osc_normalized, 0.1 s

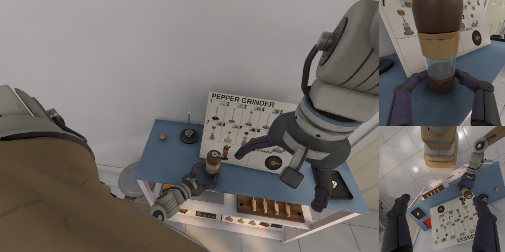R 283 29 406, 0 0 -100, 0 100 0, 126, tips 0 -74 146, 0 74 147. L 393 213 30, 96 -9 -25, -9 -100 0, 47, tips 0 32 145, 0 -33 146. Base. Head 41 49. Camera 73 53 713, 49 43 -76, 66 -75 0

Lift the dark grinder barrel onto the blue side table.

[0.000, 0.000, 0.000, 0.000, 0.000, 0.000, -1.00, 0.000, 0.000, 0.000, 0.000, 0.000, 0.000, 0.000, 0.000, 0.000, 0.000, 0.000, 0.000, 0.25, 0.000, 0.115, 0.026, 0.000, -0.163, 0.044, 0.000, 0.000, 0.000, 0.000, 0.000]
